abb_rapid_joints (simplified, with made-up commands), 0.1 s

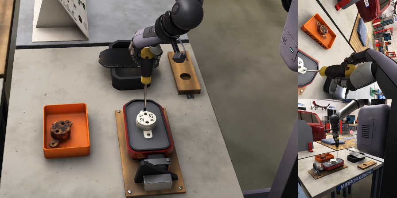R joints 131 19 49 115 85 78 -77, 459 -73 237, -14 -26 -96, 92 -38 -3, 25, tips 14 18 105, 21 56 105, 5 55 105, -8 36 47. Torso joints 810. Base. Camera 665 871 969, -17 -73 -67, -98 18 6
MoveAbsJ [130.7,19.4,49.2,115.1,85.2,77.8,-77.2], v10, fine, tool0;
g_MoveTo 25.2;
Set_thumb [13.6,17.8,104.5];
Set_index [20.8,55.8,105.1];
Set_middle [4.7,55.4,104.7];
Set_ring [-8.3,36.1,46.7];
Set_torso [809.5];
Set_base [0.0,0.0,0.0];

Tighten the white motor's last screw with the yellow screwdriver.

MoveAbsJ [134.7,32.5,45.6,126.9,68.0,57.9,-103.9], v600, fine, tool0;
g_MoveTo 10.2;
Set_thumb [16.6,47.3,94.4];
Set_index [18.4,42.2,100.9];
Set_middle [4.5,42.3,99.1];
Set_ring [-8.3,36.0,46.7];
